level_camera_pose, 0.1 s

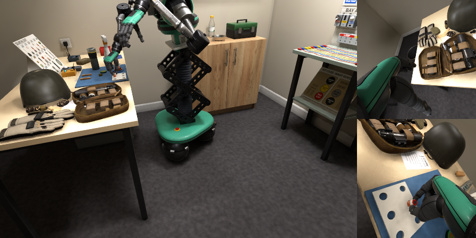R -449 416 1342, 0 100 -1, -63 0 -78, 4, tips 15 32 124, 16 59 126, 7 44 69, -10 40 61, -22 40 55. L -229 175 1039, 0 100 -1, 69 1 73, 96, tips 15 12 123, 21 -106 124, 4 -106 125, -12 -107 122, -28 -104 102. Base. Camera 1207, -3 51 86, 100 5 0
R388604585500600499437500422004t500500500i500500500m500500500r500500500l500500500 L443544510500600499569501573096t500500500i500500500m500500500r500500500l500500500 B500500500

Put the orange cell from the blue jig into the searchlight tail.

R388602585500600499437500422000t501506498i501494498m500500498r500501499l500501499
